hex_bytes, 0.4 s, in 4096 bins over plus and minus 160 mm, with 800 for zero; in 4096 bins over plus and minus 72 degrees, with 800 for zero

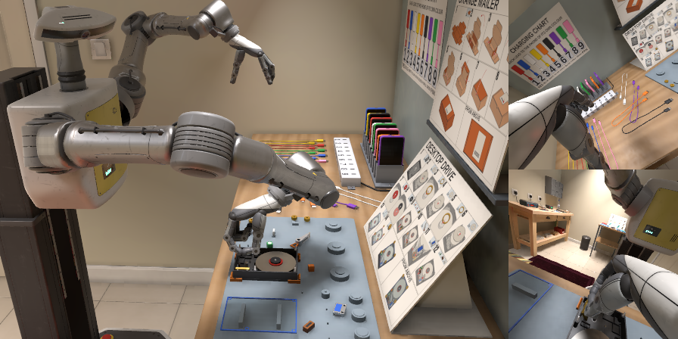R -42 592 936, -17 93 -32, -98 -15 8, 0, tips 19 45 122, 20 57 123, 7 47 74, -11 43 66. L -18 327 1559, 0 100 0, -100 0 9, 104, tips 9 10 133, 25 -112 135, 6 -113 135, -11 -113 131. Base. Camera 662, -1 38 92, 100 2 0

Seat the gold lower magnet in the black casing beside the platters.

7F37FD7F5800800800FFF8007F17FE80080080080180180280080C7F8800800800800800800000800800800800800800800800800800800800800800800
